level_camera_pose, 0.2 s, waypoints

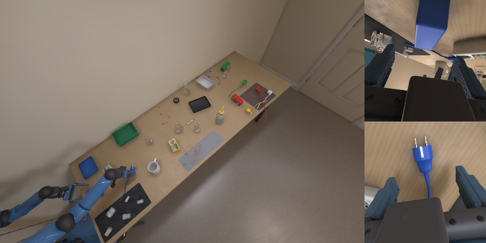R -526 1181 230, 6 97 25, 97 0 -25, 94. L -811 1153 83, 71 71 3, -5 0 100, 94. Base. Camera 1257, -8 87 48, 100 9 0
R368795308506597525597500475094 L297788271571571503495500600094 B500500500

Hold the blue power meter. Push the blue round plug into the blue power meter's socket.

R368799307506597525597500474054 L298793271571571503495500600075
